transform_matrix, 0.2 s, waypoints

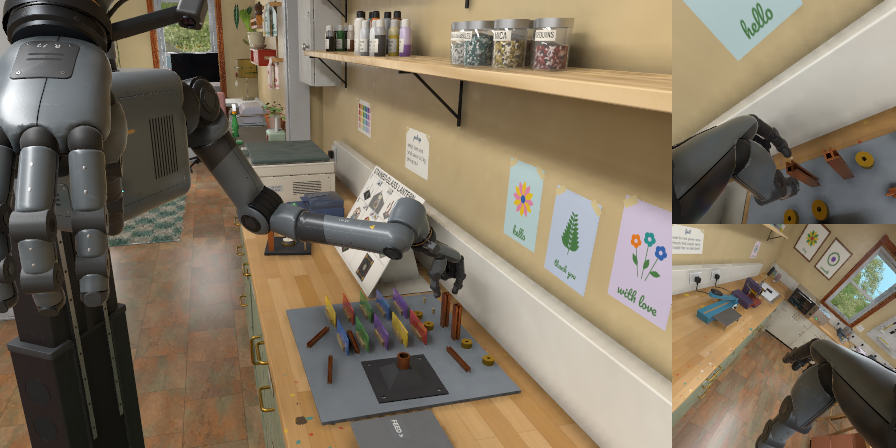R 479 -500 530, -1 0 -100, 50 -87 -1, 96, tips 17 -13 122, 29 106 123, 6 107 125, -18 107 121. L 604 409 103, 2 3 -100, -65 -76 -3, 17, tips 17 -23 124, 25 -69 125, 6 -44 75, -13 -40 66. Base. Camera 740 -762 660, -31 89 -32, 94 33 0
right matrix: 0.865 0.501 -0.009 0.479 0.501 -0.865 0.001 -0.500 -0.008 -0.005 -1.000 0.530; gripper: 0.096; thumb: 0.017 -0.013 0.122; index: 0.029 0.106 0.123; middle: 0.006 0.107 0.125; ring: -0.018 0.107 0.121
left matrix: 0.759 -0.650 0.017 0.604 -0.651 -0.759 0.026 0.409 -0.004 -0.031 -1.000 0.103; gripper: 0.017; thumb: 0.017 -0.023 0.124; index: 0.025 -0.069 0.125; middle: 0.006 -0.044 0.075; ring: -0.013 -0.040 0.066
base: 0.000 0.000 0.000

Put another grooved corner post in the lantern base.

right matrix: 0.865 0.501 -0.010 0.479 0.501 -0.865 0.001 -0.500 -0.008 -0.005 -1.000 0.530
left matrix: 0.759 -0.651 0.020 0.604 -0.651 -0.758 0.028 0.410 -0.003 -0.034 -0.999 0.085; middle: 0.006 -0.044 0.074
